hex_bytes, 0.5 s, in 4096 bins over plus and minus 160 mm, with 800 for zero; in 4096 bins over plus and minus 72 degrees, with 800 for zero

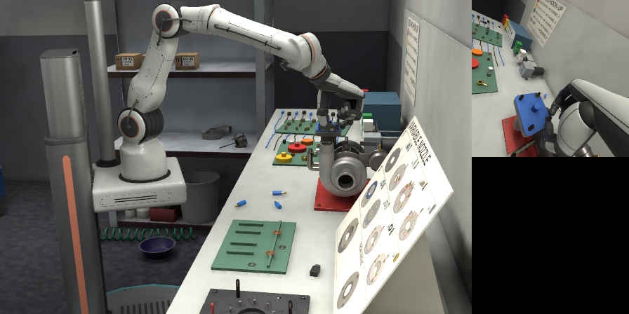R 292 442 1652, 5 100 3, 87 -6 49, 6, tips 25 46 155, 26 84 157, 9 62 96, -14 59 86, -30 57 78. Base. Camera 1450, -1 30 95, 100 3 0

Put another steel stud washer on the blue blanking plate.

8037FA7A7800800800EC77FF80C7FF7F78167F38007FC8538027FD8368057EA842800800800
